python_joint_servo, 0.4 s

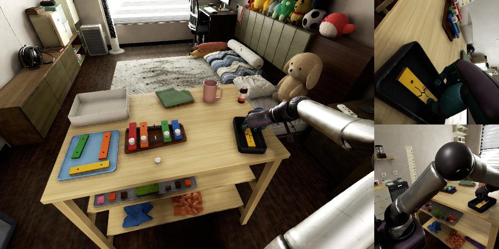R joints 62 49 52 81 9 53 -124, 607 -162 51, 46 -5 -88, 11 99 0, 18, tips 16 24 123, 16 70 124, 7 44 72, -10 41 64, -21 40 58. Torso joints 546. Camera 26 148 613, 75 -3 -67, -5 -100 0
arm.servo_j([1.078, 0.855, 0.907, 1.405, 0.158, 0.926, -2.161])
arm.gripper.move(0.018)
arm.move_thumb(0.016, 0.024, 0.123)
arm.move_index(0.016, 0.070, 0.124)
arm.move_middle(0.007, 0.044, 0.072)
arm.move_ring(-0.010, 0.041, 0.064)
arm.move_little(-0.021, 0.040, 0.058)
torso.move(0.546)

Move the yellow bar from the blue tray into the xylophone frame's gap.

arm.servo_j([0.995, 0.715, 0.971, 1.414, 0.136, 1.088, -2.107])
arm.gripper.move(0.024)
arm.move_thumb(0.015, 0.020, 0.125)
arm.move_index(0.015, 0.074, 0.126)
arm.move_middle(0.006, 0.044, 0.074)
arm.move_ring(-0.010, 0.040, 0.066)
arm.move_little(-0.021, 0.040, 0.060)
